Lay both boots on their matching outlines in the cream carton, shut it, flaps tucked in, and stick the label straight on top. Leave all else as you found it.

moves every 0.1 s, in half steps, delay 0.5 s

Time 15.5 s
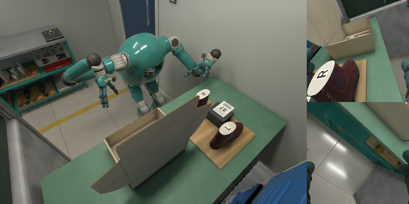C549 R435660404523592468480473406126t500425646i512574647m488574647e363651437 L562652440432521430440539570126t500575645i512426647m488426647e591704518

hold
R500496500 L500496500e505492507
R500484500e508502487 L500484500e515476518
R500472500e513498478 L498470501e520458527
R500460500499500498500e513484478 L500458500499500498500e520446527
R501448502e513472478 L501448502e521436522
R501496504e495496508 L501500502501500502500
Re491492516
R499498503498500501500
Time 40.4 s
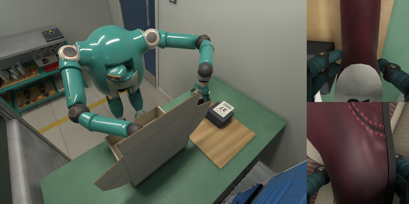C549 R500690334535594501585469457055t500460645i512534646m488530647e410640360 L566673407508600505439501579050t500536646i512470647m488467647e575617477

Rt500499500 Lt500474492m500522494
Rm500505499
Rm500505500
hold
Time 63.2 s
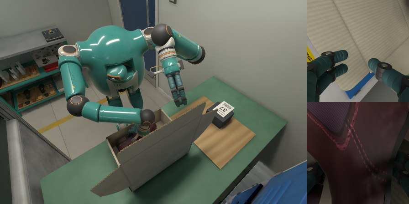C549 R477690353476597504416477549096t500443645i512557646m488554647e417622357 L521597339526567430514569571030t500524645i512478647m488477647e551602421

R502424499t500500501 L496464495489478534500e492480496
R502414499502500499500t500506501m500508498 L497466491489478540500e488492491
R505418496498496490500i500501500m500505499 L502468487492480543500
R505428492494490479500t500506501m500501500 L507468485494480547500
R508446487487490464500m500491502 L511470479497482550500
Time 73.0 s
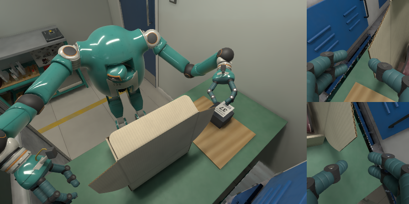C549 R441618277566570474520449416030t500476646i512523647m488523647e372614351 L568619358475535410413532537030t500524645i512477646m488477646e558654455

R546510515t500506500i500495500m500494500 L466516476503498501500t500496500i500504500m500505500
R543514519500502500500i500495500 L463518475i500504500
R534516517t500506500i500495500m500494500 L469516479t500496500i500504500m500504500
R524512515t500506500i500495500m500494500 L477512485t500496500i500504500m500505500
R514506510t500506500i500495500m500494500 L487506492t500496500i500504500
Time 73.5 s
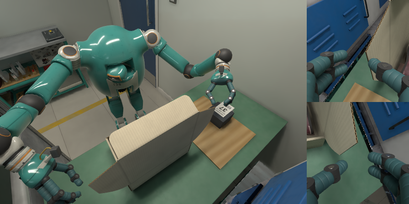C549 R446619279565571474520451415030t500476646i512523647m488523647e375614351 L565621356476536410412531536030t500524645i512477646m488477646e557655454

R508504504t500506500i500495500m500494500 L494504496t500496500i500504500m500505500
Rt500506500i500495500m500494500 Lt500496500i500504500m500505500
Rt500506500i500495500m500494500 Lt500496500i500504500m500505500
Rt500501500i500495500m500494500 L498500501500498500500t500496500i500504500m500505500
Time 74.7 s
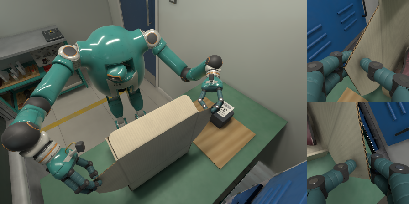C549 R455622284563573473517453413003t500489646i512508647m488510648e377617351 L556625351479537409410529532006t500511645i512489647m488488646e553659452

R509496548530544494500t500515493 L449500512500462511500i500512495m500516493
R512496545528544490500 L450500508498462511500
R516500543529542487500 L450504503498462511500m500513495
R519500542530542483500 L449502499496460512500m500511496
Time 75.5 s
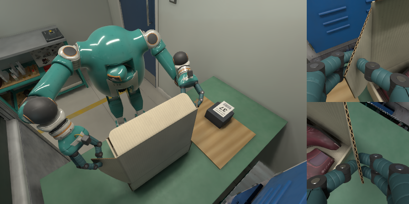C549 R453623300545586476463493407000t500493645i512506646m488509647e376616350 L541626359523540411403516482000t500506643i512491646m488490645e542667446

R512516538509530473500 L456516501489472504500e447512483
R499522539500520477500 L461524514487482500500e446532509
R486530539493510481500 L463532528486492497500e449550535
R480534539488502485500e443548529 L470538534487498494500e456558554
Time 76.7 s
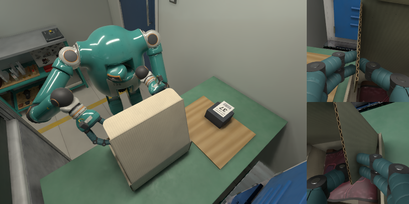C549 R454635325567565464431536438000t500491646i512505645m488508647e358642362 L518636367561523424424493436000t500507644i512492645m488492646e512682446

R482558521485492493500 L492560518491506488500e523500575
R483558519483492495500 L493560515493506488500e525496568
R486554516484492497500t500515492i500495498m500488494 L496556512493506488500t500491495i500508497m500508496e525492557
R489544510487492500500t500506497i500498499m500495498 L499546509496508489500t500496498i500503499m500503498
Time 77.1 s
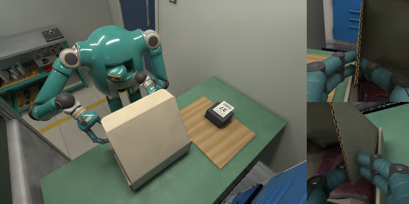C549 R449646332573555458436532431000t500491646i512506645m488508647e344655377 L514647375560510420421493440000t500507644i512493645m488491646e515689470

R490532508492494501500t500499500i500500501m500501500 L500532506500508489500t500501500i500499500m500499500
R492518503494494502500t500498500i500501500m500502500 L501518502t500502500i500498500m500498500
Rt500497500i500503500m500503500 L502510499502502495500t500503500i500497500m500497500
Rt500496500i500504500m500504500 Lt500504500i500497500m500496500
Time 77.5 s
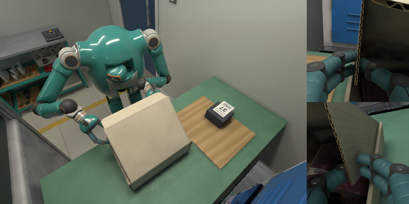C549 R445657335577545454440526424000t500491646i512506645m488508647e337662391 L512658380557498418418495443000t500507644i512493645m488491646e520688485

R499502498501500502500t500489499i500512501m500510500 L502502499t500511501i500490501m500491501
Rt500489499i500512501m500510499 Lt500511501
Rt500492499i500509501 Li500492501m500493501
hold
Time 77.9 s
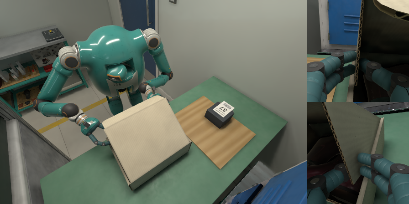C549 R444662336579542455443520420003t500489647i512508645m488510647e334663395 L512663381554494416416499446002t500509644i512490645m488489646e523687489

Rt500498500i500503501m500503500 Lt500502500m500498500
R497500503t500491500i500511500m500510500 L498500505i500499500
R491496512t500482500i500519500m500518500 L494496513
R483492523t500480500i500521500m500520500 L486492526
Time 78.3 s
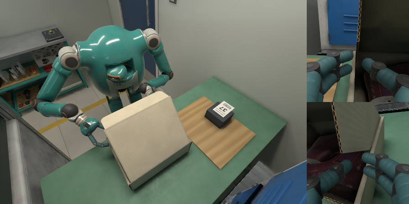C549 R444662336578542455443520420022t500479646i512518646m488519647e334662394 L513664381553494416415500447020t500519645i512482646m488482647e523687489

R477488532501498502500i500515500 L481490537502500499500
R477484532501496504500 L486488537503500490500e503496526
R482482528503496508500 L499486532504504477500e529486526
R492478513505494515500 L523482522510508452500e573462531
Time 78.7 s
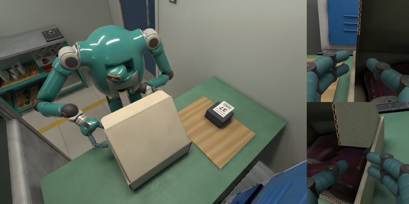C549 R443662336578543455443520420030t500476646i512522647m488523646e334662394 L513664381553494416416500447025t500521645i512480647m488479647e523687489

R503474501506492521500 L546480511514514427500e613432531
R504468492503492526500 L557476499517518411500e635402528
R501468491503492531500 L559480492523520405500e636378523
R499458492498492530500 L555492480531526404500e626358512
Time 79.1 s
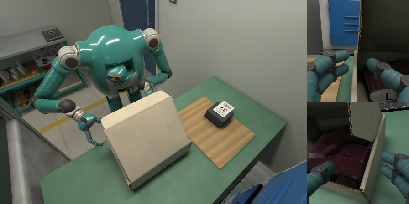C549 R439659343578544456444519419069t500456646i512542647m488542646e328658397 L509661389553492415415505447025t500522645i512479647m488479647e524686496

R497458497496490529500 L549516470543528408500e609348497
R496454501492488531500 L555532463552528415500e589340483
R497450503489486529500 L565538462557528422500e568336475
R496446508487484528500 L578540468557528435500
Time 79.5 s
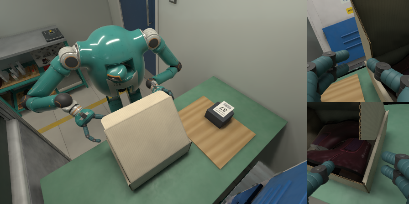C549 R439654344572559462446513417070t500456646i512543647m488543646e330646383 L519656390533477409428556459026t500522645i512479647m488479647e551666502

R497444510484482527500 L585536476554528449500
R502440512482478526500 L588528485549530465500
R507438514481474524500 L588518491546530481500
R516442515483472523500 L593506505542528491500
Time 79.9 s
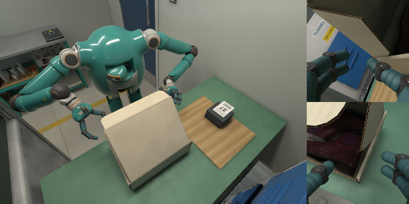C549 R438645344559572464452496412070t500456646i512543647m488543646e335631371 L530661383502497400477597497026t500522645i512479647m488479647e571632499

R526446514484470521500 L600494517535528496500
R539454514487466517500 L608492533531526497500
R549460512489464517500 L610486545523522500500
R557470509492464513500 L608480552513518502500
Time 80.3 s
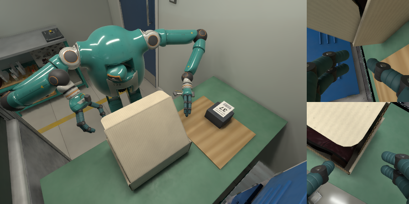C549 R437632346550578462468476408070t500456646i512543647m488543646e342619363 L548668379486536408515593534026t500522645i512479647m488479647e574609495

R562478505494466513500 L605480554506512504500
R565484502494470513500 L599484556500506506500
R566486501494472513500 L597490556496502506500
R564490500496474512500 L592512554492496507500
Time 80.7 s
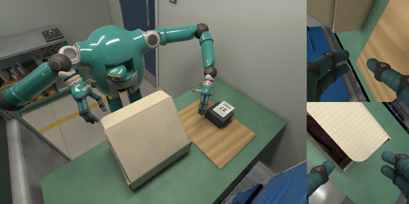C549 R443622350546581465495463407070t500456646i512543647m488543646e355612356 L570667383470557424527582551026t500522645i512479647m488479647e574606496

R559492498496474512500e553466494 L587538552492492507500
R555494499494476513500e545462496 L580556550493486505500
R549492499493478511500 L572564551492484503500
R539496501495484508500 L554556544494486502500
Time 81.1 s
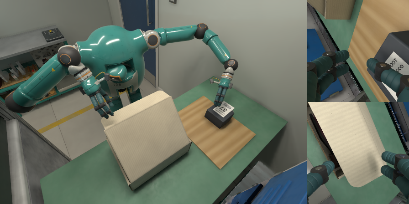C549 R457617351546584472522459412070t500456646i512543647m488543646e371608351 L593663395463558428528581551026t500522645i512479647m488479647e574609496

R526498501496490506500 L534536530496490501500
R513498500497494503500 L518518515
hold
R500500500500500500500 L500500500
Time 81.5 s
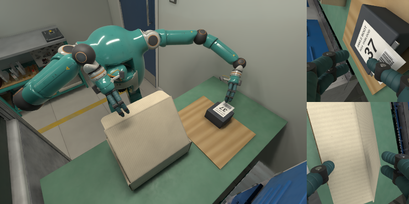C549 R470615351542588477542459419070t500456646i512543647m488543646e383601350 L611671406466552422521585548026t500522645i512479647m488479647e574620494

hold
hold
R499506498 L499502498
R501512497 L498504494
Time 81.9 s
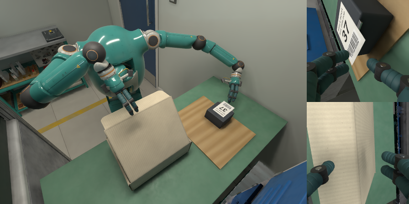C549 R474615351540589477549458424070t500456646i512543647m488543646e387600350 L618678411470549419517587546026t500522645i512479647m488479647e574625493

R503522497 L495508487
R503532497 L492510484500498500500
R501538497 L489508483
R499536503 L489504483
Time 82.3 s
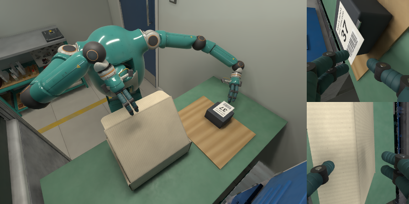C549 R475615351540589477549458424070t500456646i512543647m488543646e387601350 L618678411470550419518587547026t500522645i512479647m488479647e574625493

R496538506 L488502483
R496538506 L486502484
R494540506 L489500487
R495540508 L490500491t500499500i500502500m500503500
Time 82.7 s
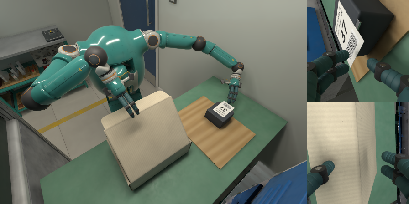C549 R475620350540589477549458424070t500456646i512543647m488543646e386604349 L617680409470550419517587547026t500522645i512479647m488479647e573626492

R495542508 L493500492t500496500i500505500m500505500
R495544508t500501500 Lm500505500
R495548508 L499500496t500496500i500505500m500505500
R496548508 Lt500496501i500505500m500505500
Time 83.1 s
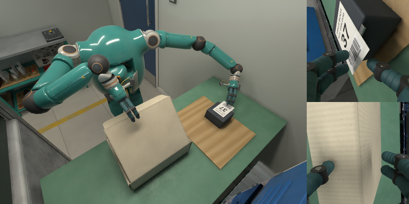C549 R474628352540589477549459423070t500456646i512543647m488543646e384609349 L614681405470550419517587547026t500522645i512479647m488479647e573625493

R498548505 Lt500496501i500505500m500505500
R500546500 Lt500496500i500505500m500506500
R500546500497500499500 L500500500t500494500i500505500m500506500
R500544500 Lt500494500i500505500m500506500
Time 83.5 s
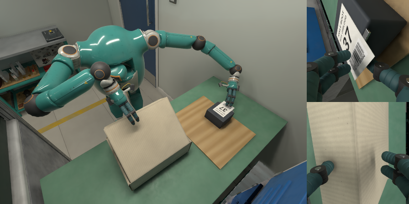C549 R473637354540589478549459423070t500455645i512543647m488543646e382615350 L613681404471550419517587547018t500519645i512483647m488483647e573625493

R500540500494500496500t500503500 Lt500495500i500505500m500506500
R499538503492500495500t500504500 Li500505500m500501500
R497536503489500493500 Lt500495497i500503498m500505497
R499532503489500493500t500505500 Lt500489494i500507496m500509495
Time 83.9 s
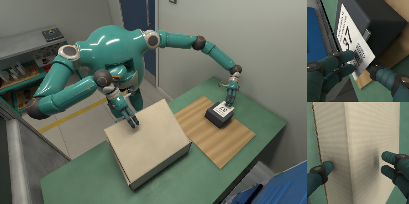C549 R472647355540589478549459423071t500454645i512543647m488543646e380620351 L612681404470550419517587547008t500514646i512489647m488489647e573625493

R499528503492500495500 Lt500484492i500511494m500514493
R499526503494500496500t500506500 L502500499
R498520505505500502500t500505501e496502501 L503496501t500486493
R496514506519500512500t500505501 L505492502m500514494
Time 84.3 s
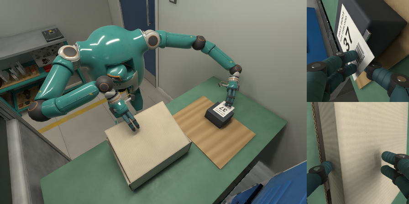C549 R471655356542587474548455425072t500454645i512543647m488543646e377626352 L612680404470550418517587547002t500510646i512492647m488492648e573625493

R495508508526500518500 L508486505t500488494
R493508511530500519500 L511480507
R492510513527500516500t500499500 L512472509
R492514513519500512500t500497499m500495500 L510466509
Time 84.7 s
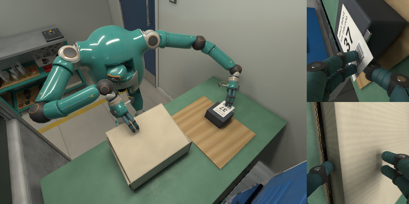C549 R470661357544585471547451427070t500456645i512543647m488543646e375629353 L612680404470550418517587547000t500508645i512494646m488492647e573625493

R491518512512500509500t500496499 L510460509
R491520512509500507500m500493501 L509460507
R495524508 L508456505
R498526505m500493500 L506452504
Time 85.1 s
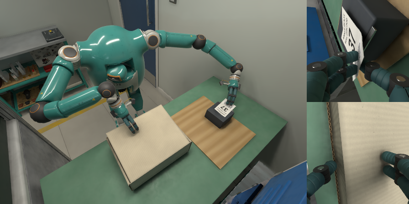C549 R469663360533594489552472419068t500460646i512543647m488547646e378627352 L614677405470550419517587547000t500507644i512494646m488494646e574622494

R498526505m500494500 L503452503
R497524503 L503454503
R499520503 L503462501
R499516503 L502474499
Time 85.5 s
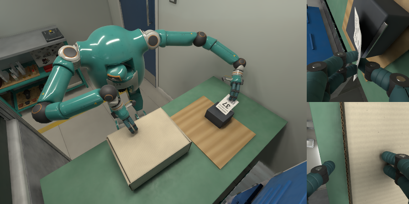C549 R467667363527596497553482417071t500456645i512543647m488545647e379629352 L616668407471550418517587547000t500507644i512494646m488495646e574617495

R498516501 L502488499
R498516501505500502500
hold
Rm500495502
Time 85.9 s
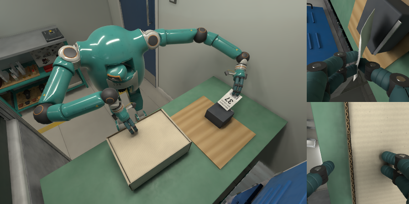C549 R467671363528596496553481418070t500456645i512543647m488542646e378631353 L617658408471550419517587547000t500507644i512494646m488495646e574612496

Rt500503501i500497500m500493502 L499500496
R500512500t500511500i500489500m500487501 L494498483498496507500
R500510500t500512500i500488500 L486496462497488516500
R498504501505500502500t500512500i500488500 L472492427495476527500
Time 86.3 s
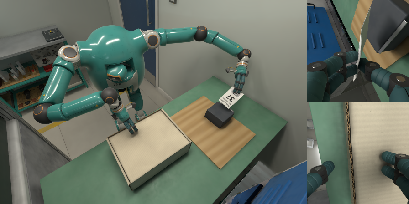C549 R467672364528596495553480418070t500456645i512543647m488544645e378631353 L617655408470550419517587547000t500507644i512494646m488495646e574611496

R496498501t500512500i500488500m500487501 L456488397493466541500
R498490501t500505500i500495500m500488500 L441486385493460551500
R498484501502500499500t500505500i500495500m500488500 L434486388493458558500
R500480500t500501500i500499500m500492500 L427488399495456563500
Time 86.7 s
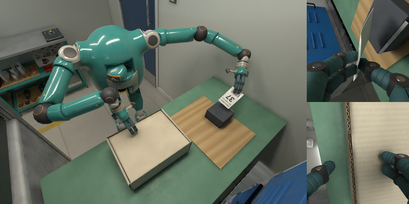C549 R467671363528596495553480418062t500461646i512538647m488543646e378631353 L616655406471548417513588547000t500507644i512494646m488495646e574611496

R500480500t500505499i500496499m500499499 L420490410497456567500
R500480500500500500500t500502500i500498500m500498500 L416496426499458568500
R500480500497500499500t500502500m500498500 L411502441500460570500
R501482496t500507498i500495499m500492499 L410502452504462569500
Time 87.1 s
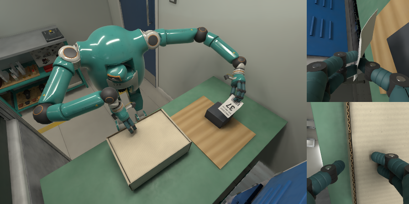C549 R466670364528596496553481418040t500473645i512526647m488533647e378630353 L606653384479537409473587541000t500507644i512494646m488495646e574613494

R503482490497498499500t500500501i500499500m500495500 L408500457506464568500
R506482476493494498500t500504499i500496499m500497499 L409488454507472559500
R510484462490490497500t500496501i500502501m500500501 L408482450510480550500e503496450
R512486451489488498500 L410472450514488538500e501488438
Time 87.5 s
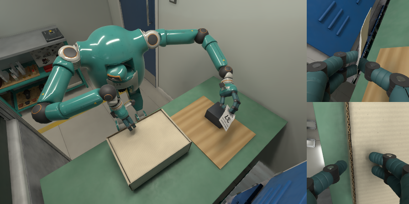C549 R466666364528596496553481418033t500476645i512524646m488529646e378629352 L591651367491529405429565526000t500507644i512494646m488495646e575613491

R514488444489488498500 L404472452518494532500e498482430
R513492442490488497500i500501500 L400472453521498524500e495476423
R511496443493488498500 L400476458527502516500e488472415
R511498443497488497500 L395478463532506507500e482468409
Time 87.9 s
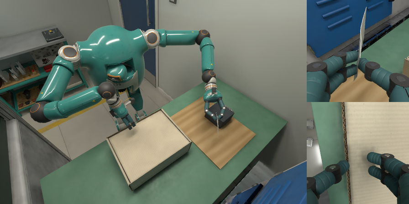C549 R467662361529595493555477420027t500478645i512521646m488523646e378626352 L571650357501531405402521506000t500507644i512494646m488495646e575612484

R511496441501490496500 L391474469539508501500e473462401
R508504440509494495500 L387480477543510491500e460460389
R507500438512496491500 L388474483546512481500e445450384
R507500438517502488500 L386478497551514471500e425442376
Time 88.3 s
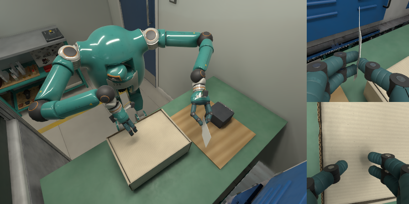C549 R470659348532594488562469428030t500476645i512523647m488524647e378623351 L547644345498545411400495500000t500507644i512494646m488495646e574608465

R506502440522508484500 L383484506553514464500e406440375
R507500444527510482500 L391492510550512456500
R505500449529512479500 L402502512545510448500
R505498462523510481500 L424514513534508441500e369456415
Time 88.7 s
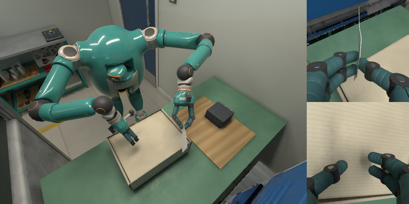C549 R473658335537593493565469431030t500476645i512523647m488524647e379623351 L523639340495569428400498506000t500507644i512494646m488495646e565598442

R506500475519506482500 L445526513524508436500e372466434
R508496480515504484500 L464534513518510432500e378484446
R507500483515502484500 L471540513515512431500e381504454
R505500485514502484500 L470540511512512432500e374502465
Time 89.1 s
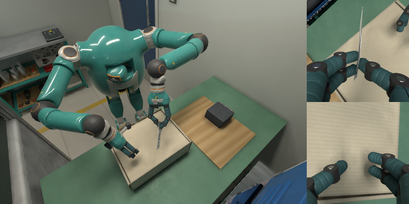C549 R474658324546589505559474424030t500476645i512523647m488524647e381625351 L502637342509589455403519517000t500507644i512494646m488495646e549589422

R503496486512502485500 L471534508511510436500e365492479
R502500489510502488500 L480528509509508450500e383496489
R502498493505502492500 L488518507507506466500t500490495i500510495m500512494e419498500
R503498497 L495512504503504484500e456498501
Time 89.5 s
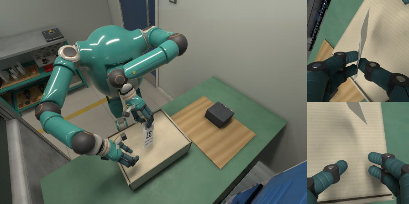C549 R476657317558580516552479417030t500476645i512523647m488524647e383628352 L490641345549582471423556531000t500507644i512494646m488495646e521582406

R502502499502500499500 L498506501501500496500e485500501
hold
hold
R508500504 L502508499499502498500
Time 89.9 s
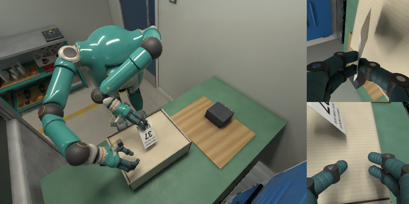C549 R476657314567571523549481415030t500476645i512523647m488524647e385630352 L486648347579554472459581541000t500507644i512494646m488495646e494582401

R515502507 L503518497497506492500
R530506513500498500500 L506532494498510488500
R538508516500496500500 L510542492496510484500
R542510521500496500500 L508544497500508487500
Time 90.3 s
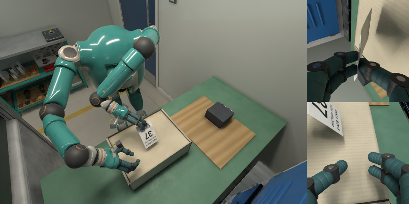C549 R477656314568569524548482414030t500476645i512523647m488524647e385630352 L485649348583548471466584542000t500507644i512494645m488495646e489582402

R540512522 L501540504504506494500
R539512524 L495536510510504503500
R534514524 L491532512514502510500
R530514523 L495524508517500513500
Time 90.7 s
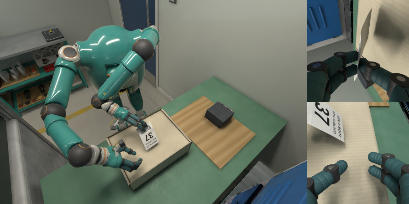C549 R482657316568569524549482415030t500476645i512523647m488524647e389631353 L486654346584542466473587542000t500507644i512494645m488495646e486587400

R525516521 L498520505520500514500
R520514520 L499518503522500513500
R518514519 L500514500523500515500e516500498
R518512519 L501512497523500515500e515498499
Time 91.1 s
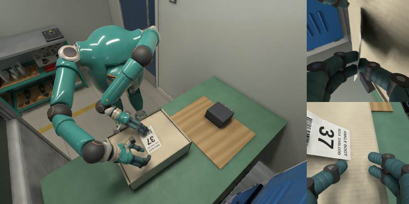C549 R490660320568569525550482416030t500476645i512523647m488524647e394633354 L486662348584542465477585547000t500507644i512494645m488495646e487591399

R517514517498498501500 L501510497519500512500
R510516511 L500510500513500508500
R505516507500500500500 L500506500508500505500
R501516504
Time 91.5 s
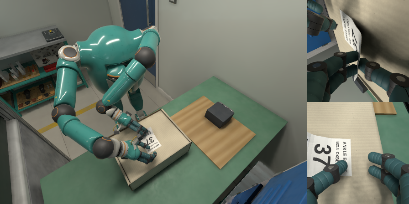C549 R495663325567569525550482415030t500476645i512523647m488524647e396635355 L485667349579555473469574560000t500507644i512494645m488495646e491592399

R501518504 L498502501
R501520504m500499500
R501522504
hold
